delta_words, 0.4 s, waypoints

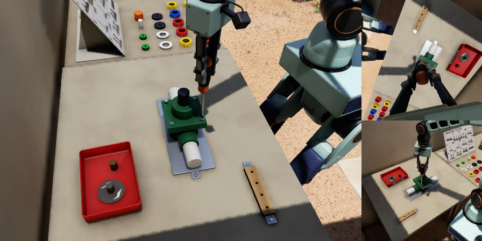R 62 456 575, 0 100 0, -58 0 -81, 28. Base. Camera 717, 0 74 67, 100 -1 0

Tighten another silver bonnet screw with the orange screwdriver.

R left 1 down 3 away 1 cw 52 close 28 B500500500
